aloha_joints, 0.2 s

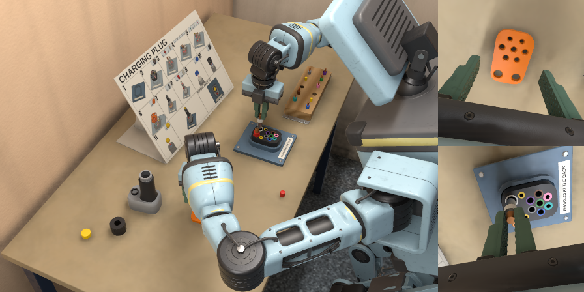R joints 120 15 -84 90 -88 97 -21, 503 -24 105, 0 -1 -100, -99 -11 0, 10. L joints 106 56 -76 105 -96 95 -27, 502 307 45, 0 -1 -100, 96 27 0, 76. Torso joints 386. Base. Camera 42 989 1091, 36 -60 -71, -86 -52 0
[1.850, 0.986, -1.325, 1.833, -1.668, 1.656, -0.469, 0.69, 2.097, 0.265, -1.470, 1.576, -1.543, 1.688, -0.371, 0.09, 0.386, 0.000, 0.000, 0.000]

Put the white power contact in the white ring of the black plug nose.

[1.850, 0.986, -1.325, 1.833, -1.668, 1.656, -0.469, 0.69, 2.092, 0.267, -1.472, 1.582, -1.547, 1.684, -0.367, 0.00, 0.386, 0.000, 0.000, 0.000]
